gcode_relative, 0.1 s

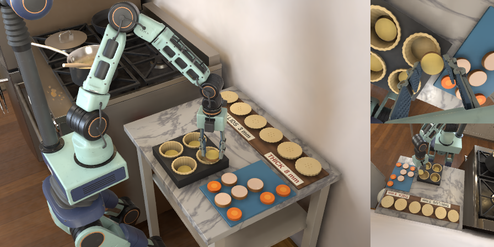R 400 -191 890, 0 -1 -100, 66 -75 1, 51. Base. Camera -293 -1140 1941, 41 67 -62, 83 -55 -4

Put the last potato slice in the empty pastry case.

G91 G1 X0.2 Y7.0 Z-0.3 A-0.1 B-0.5 C-0.4 S48.4
